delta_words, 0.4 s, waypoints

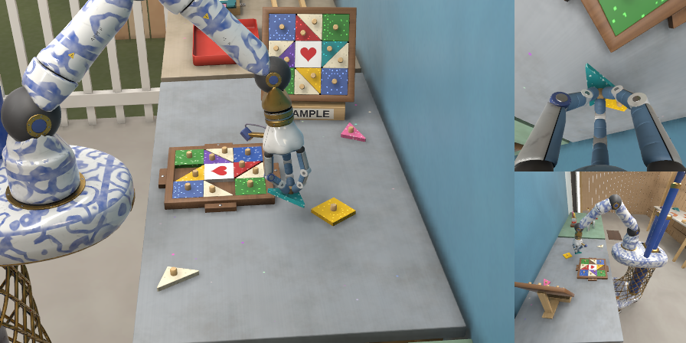R 48 917 1400, 14 98 -13, 87 -6 50, 7, tips 0 -11 145, 10 6 146, -10 6 146. Base. Camera 991, -1 53 85, 100 2 0

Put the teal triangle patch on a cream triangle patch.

R left 108 down 2 away 77 tipnear 3 cw 8 tipleft 2 open 5t500518489i475486482m524487482 B500500500
